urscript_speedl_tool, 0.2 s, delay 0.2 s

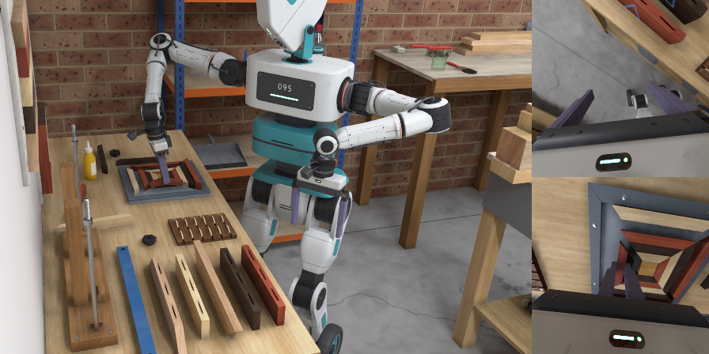R -309 906 1909, 16 99 6, -33 0 94, 18. L 192 819 1464, 0 100 0, -88 0 47, 128. Base. Camera 957, 2 42 91, 100 -6 0

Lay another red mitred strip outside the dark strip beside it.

speedl(in_tool([-0.001, 0.023, 0.002, 0.00, 0.00, 0.00]), a=5) # right
rq_move(255) # right
speedl(in_tool([0.000, 0.000, 0.000, 0.00, 0.00, 0.00]), a=5) # left
rq_move(0) # left
set_base([0.000, 0.000, 0.00])
